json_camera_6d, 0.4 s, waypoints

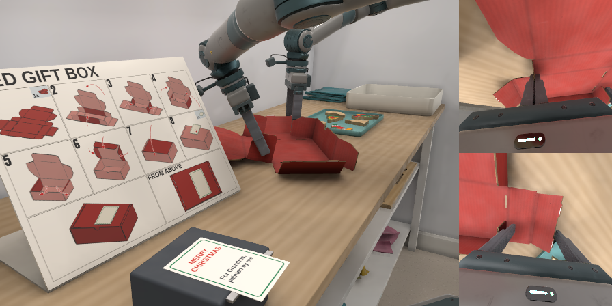R 200 -91 1292, -3 96 29, -2 -29 96, 108. L 85 -9 993, 43 86 26, -2 -28 96, 2. Base. Camera 315, 0 -96 -29
{"right": {"position": [0.200, -0.091, 1.292], "rotation": [-0.999, -0.027, -0.024, -0.015, -0.292, 0.956], "gripper": 0.108}, "left": {"position": [0.085, -0.009, 0.993], "rotation": [-0.900, 0.422, 0.106, -0.019, -0.281, 0.959], "gripper": 0.002}, "base": [0.000, 0.000, 0.000]}

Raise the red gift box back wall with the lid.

{"right": {"position": [0.200, -0.091, 1.292], "rotation": [-0.999, -0.026, -0.024, -0.015, -0.292, 0.956], "gripper": 0.108}, "left": {"position": [0.104, -0.014, 0.991], "rotation": [-1.000, 0.004, -0.016, -0.016, -0.280, 0.960], "gripper": 0.000}, "base": [0.000, 0.000, 0.000]}
